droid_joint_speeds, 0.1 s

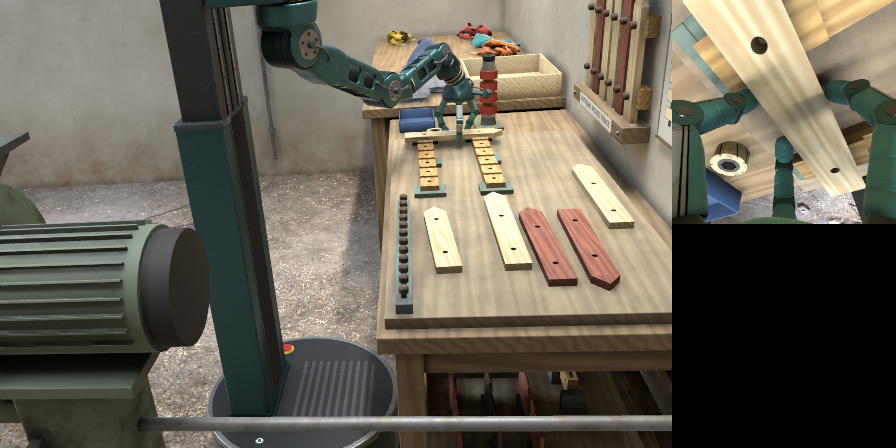R joints -55 55 50 -14 -69 -156, 460 497 822, -3 1 -100, -85 -52 2, 62, tips 0 -34 152, 42 24 153, -31 18 152. Torso joints 552. Base. Camera 347 -1400 1401, -13 90 -42, 99 11 -9

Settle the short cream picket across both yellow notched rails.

[0.00, 0.00, 0.00, 0.00, 0.00, 0.00, 0.44, 0.000, -0.060, 0.005, 0.023, 0.017, 0.000, -0.043, 0.022, 0.000, 0.000, 0.000, 0.000, 0.00]
